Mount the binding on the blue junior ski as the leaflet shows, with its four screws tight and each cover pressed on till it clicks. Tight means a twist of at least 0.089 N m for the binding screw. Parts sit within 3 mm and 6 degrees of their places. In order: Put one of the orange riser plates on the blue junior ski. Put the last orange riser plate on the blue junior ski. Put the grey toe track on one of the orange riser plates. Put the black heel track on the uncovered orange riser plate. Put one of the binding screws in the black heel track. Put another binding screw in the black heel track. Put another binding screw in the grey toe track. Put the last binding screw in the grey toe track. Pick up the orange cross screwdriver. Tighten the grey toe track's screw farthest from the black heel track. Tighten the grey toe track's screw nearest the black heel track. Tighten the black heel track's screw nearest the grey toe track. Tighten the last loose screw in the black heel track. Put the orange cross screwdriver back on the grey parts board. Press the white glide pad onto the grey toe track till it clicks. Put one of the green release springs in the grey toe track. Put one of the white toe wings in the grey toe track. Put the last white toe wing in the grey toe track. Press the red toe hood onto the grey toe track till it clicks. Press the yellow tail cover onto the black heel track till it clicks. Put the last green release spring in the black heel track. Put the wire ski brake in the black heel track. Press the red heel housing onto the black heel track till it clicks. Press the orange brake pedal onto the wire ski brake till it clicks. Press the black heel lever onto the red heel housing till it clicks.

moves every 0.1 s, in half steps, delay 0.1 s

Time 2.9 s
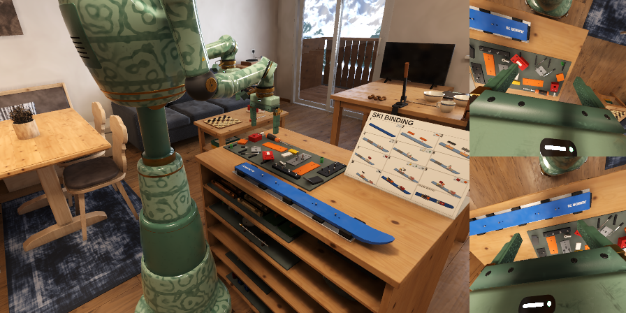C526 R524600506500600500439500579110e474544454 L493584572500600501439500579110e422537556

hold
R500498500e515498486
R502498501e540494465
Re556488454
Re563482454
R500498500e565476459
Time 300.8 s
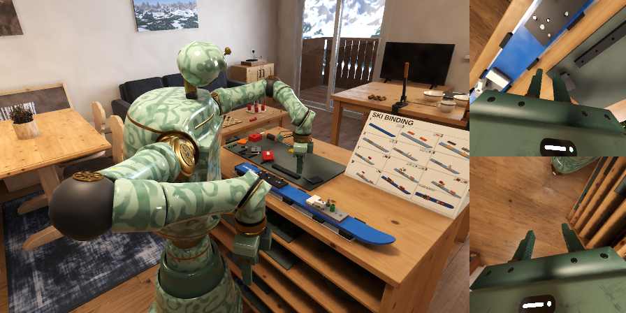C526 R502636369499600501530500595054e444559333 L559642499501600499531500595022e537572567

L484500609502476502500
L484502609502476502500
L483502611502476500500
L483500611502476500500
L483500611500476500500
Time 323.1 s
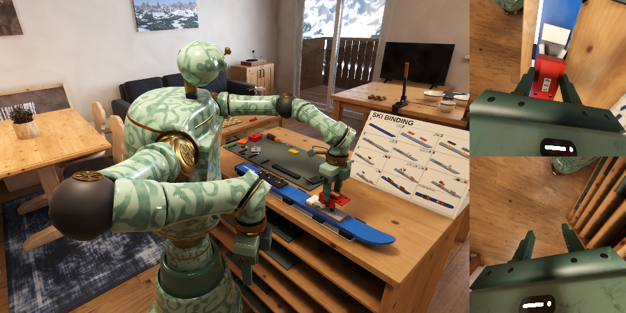C526 R502636369499600501530500595054e444559333 L576641448500600500580501560049e548580515

hold
hold
L500504500
L500508502
L498510502
L498510500
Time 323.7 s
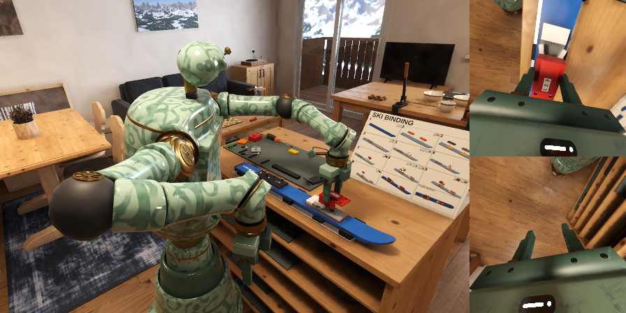C526 R502636369499600501530500595054e444559333 L576642449500600500580500560049e548581515

L498512500
L498516500
L498522500
L498526500
L500500500
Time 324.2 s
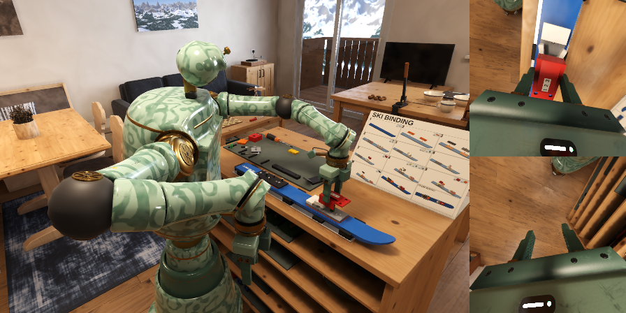C526 R502636369499600501530500595054e444559333 L576642448500600500580501560049e548581515

hold
hold
hold
hold
hold
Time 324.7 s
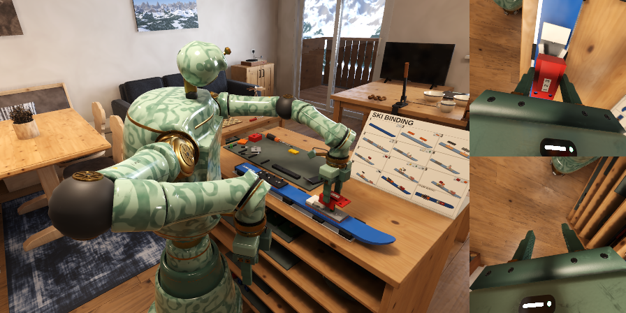C526 R502636369499600501530500595054e444559333 L576642448500600500580500560049e548581515

hold
L498500502
hold
L498504502
hold
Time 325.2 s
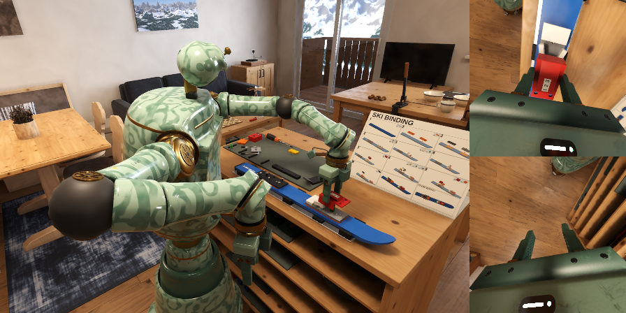C526 R502636369499600501530500595054e444559333 L576642448500600500580501560049e548581515

hold
L500506502
hold
L498506500
hold
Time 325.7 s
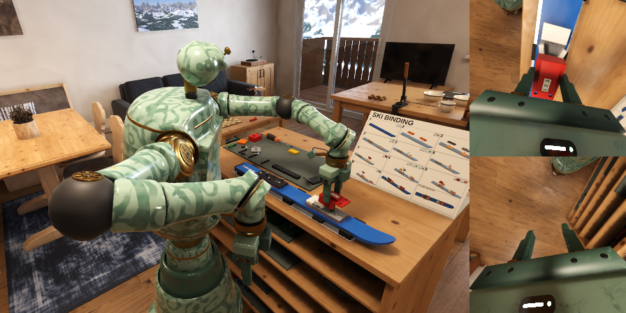C526 R502636369499600501530500595054e444559333 L576642448500600500580501560049e548581515

L498506502
L495506503
L497506504
L499506504
L501504504
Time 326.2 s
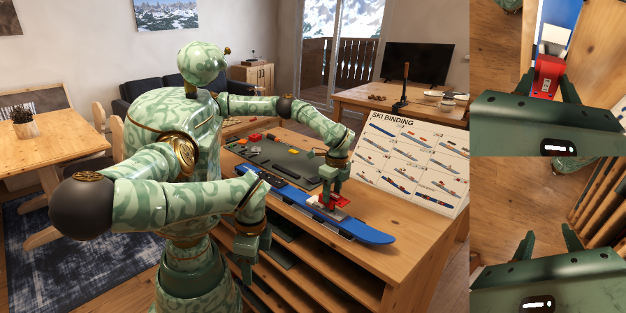C526 R502636369499600501530500595054e444559333 L576642448500600499580500560049e548581516

L504506503
hold
L502506500
L502506498
hold
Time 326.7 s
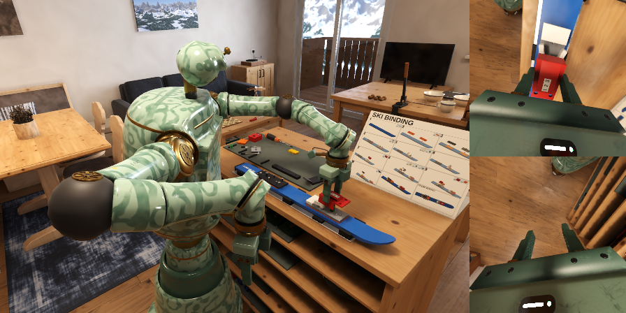C526 R502636369499600501530500595054e444559333 L576642448499600500580501560049e548581515

L502504498
L500506498
L498506498
L496504499
hold
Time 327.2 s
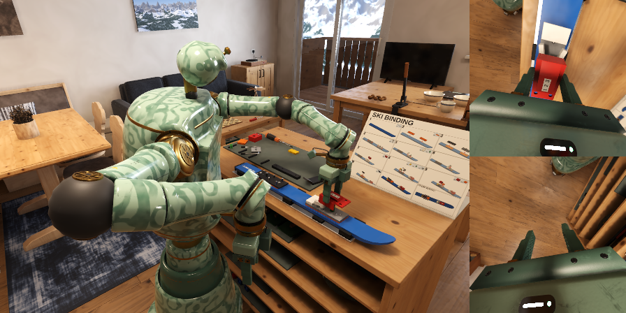C526 R502636369499600501530500595054e444559333 L576642448500600500580500560049e548581514

L496506501
L494506501
L495506503
L497506505
hold
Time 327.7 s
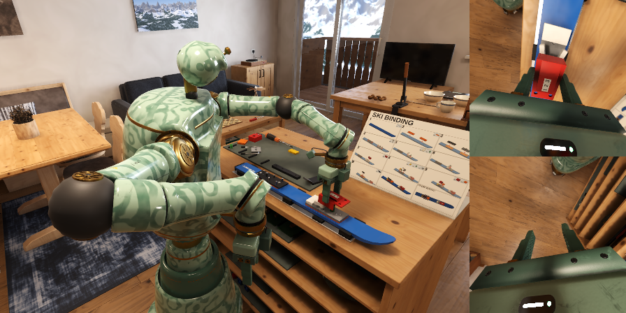C526 R502636369499600501530500595054e444559333 L575642448500600500580500560049e548581515

L499506506
L501506506
L503506507
L505506505
L505506503
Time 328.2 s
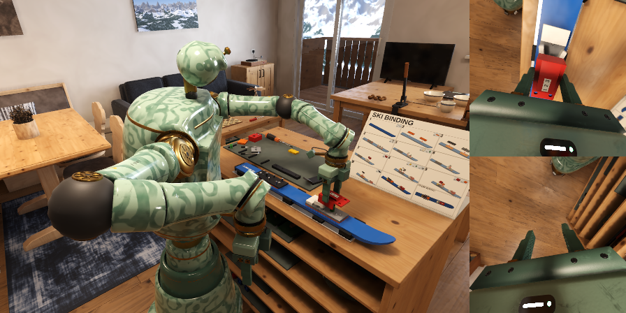C526 R502636369499600501530500595054e444559333 L576642449499600499580501560049e548581516

hold
L508506502
L508506500
L508506500
L508506500
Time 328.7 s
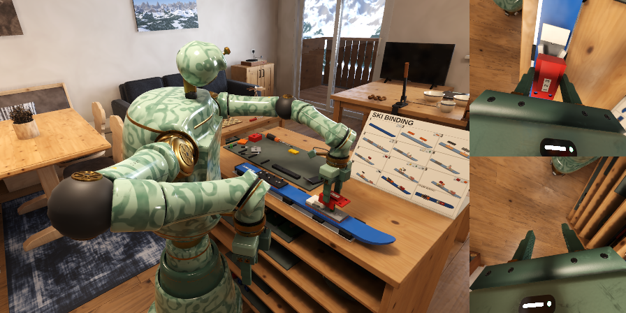C526 R502636369499600501530500595054e444559333 L576642449499600500580501560049e548581515

L509506498
hold
hold
L502504500
hold
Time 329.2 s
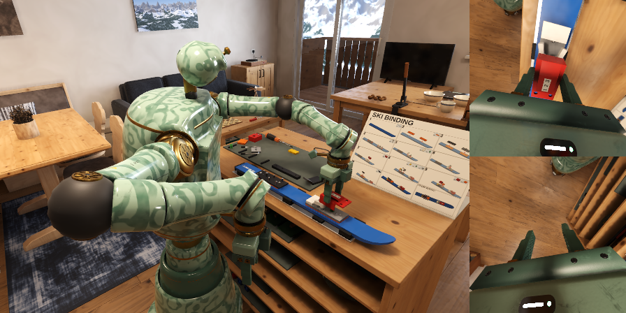C526 R502636369499600501530500595054e444559333 L577642448499600500580501560049e548581514

L500506498
L498506498
L494506499
L494506499
L494506499
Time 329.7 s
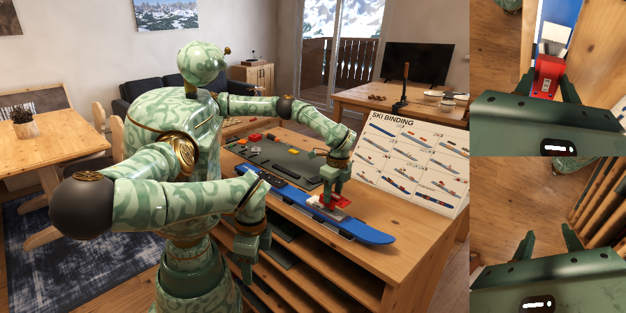C526 R502636369499600501530500595054e444559333 L576642448500600500580500560049e548581514

L492504498
L492504500
L491506502
L493506503
L493506505
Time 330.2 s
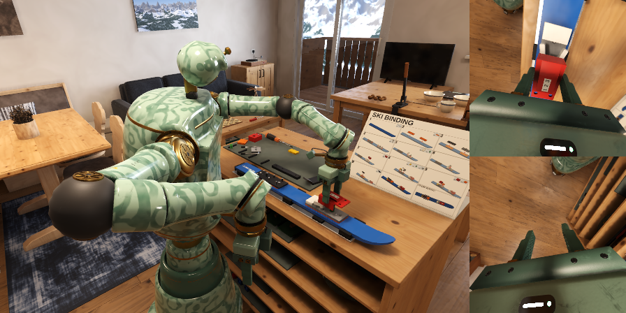C526 R502636369499600501530500595054e444559333 L575642448501600500580500560049e548581515

L493506505
L493506505
L495506505
L497506504
L499506504
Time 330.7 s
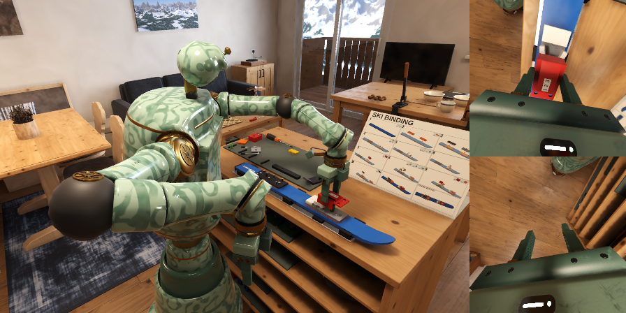C526 R502636369499600501530500595054e444559333 L575642449500600499580500560049e548581516

L501506504
L503506507
L505506507
L505506505
L505506505
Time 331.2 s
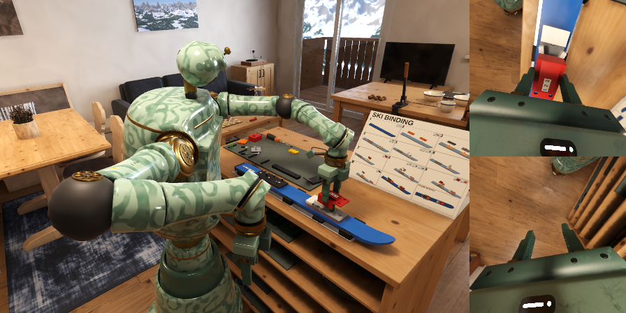C526 R502636369499600501530500595054e444559333 L575642449499600499580501560049e548581516

L507506506
L509506504
hold
L509506504
L512506502
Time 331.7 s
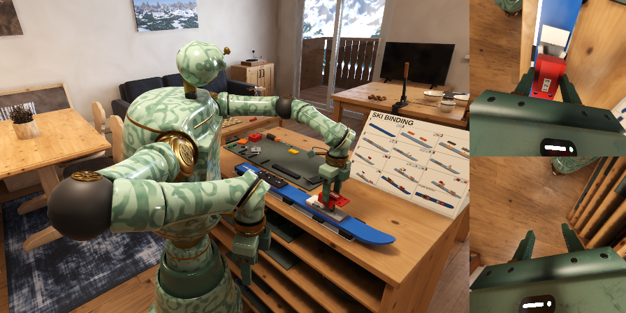C526 R502636369499600501530500595054e444559333 L576642449498600500580501560049e548581516

L514506501
L514506501
L510506502
L505506503501498496500
L504506503501496496500
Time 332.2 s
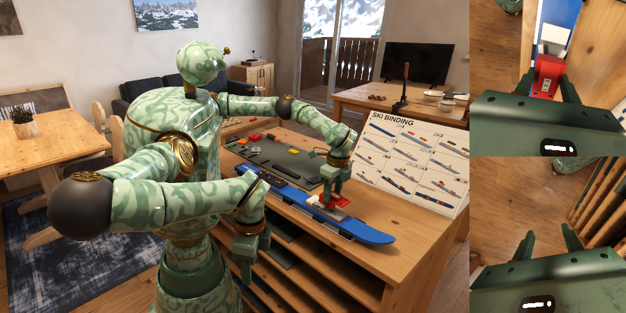C526 R502636369499600501530500595054e444559333 L576642449498600500580502560049e548582515

L502506502500496498500
L500506502500496498500
L498504502
L498506502
hold
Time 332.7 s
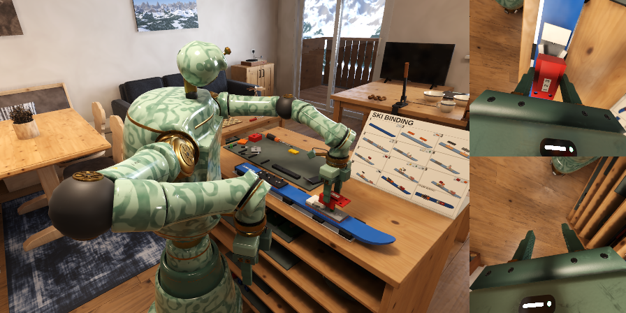C526 R502636369499600501530500595054e444559333 L576642449500600500578500562049e548581515

hold
L500506498
hold
L501506496
hold
